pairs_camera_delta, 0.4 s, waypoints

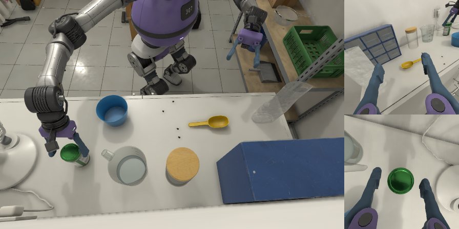R -342 124 619, -5 79 62, -100 -2 -5, 92. L 270 -209 713, -33 91 -25, -94 -32 10, 90. Camera 742, 5 -45 -89

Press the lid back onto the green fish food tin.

R: position x=+3 y=-52 z=-45 rotation rx=+0.1 ry=+0.0 rz=+0.0 | L: position x=+0 y=+0 z=+0 rotation rx=+0.0 ry=-0.1 rz=+0.0
